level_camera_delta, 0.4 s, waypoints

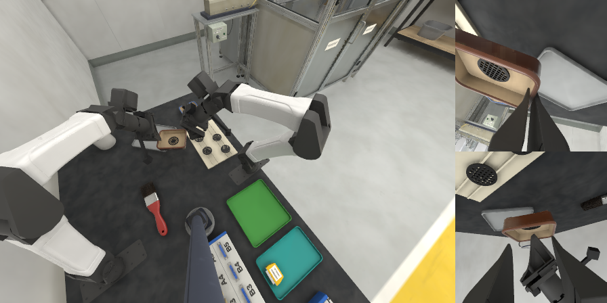R -139 491 380, -74 67 -3, 6 1 -100, 54. L -295 533 376, 14 85 51, -98 20 -7, 5. Camera 629, 0 86 51, 100 0 0

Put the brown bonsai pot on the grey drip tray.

R523499499500500499499 L501501500501500500495
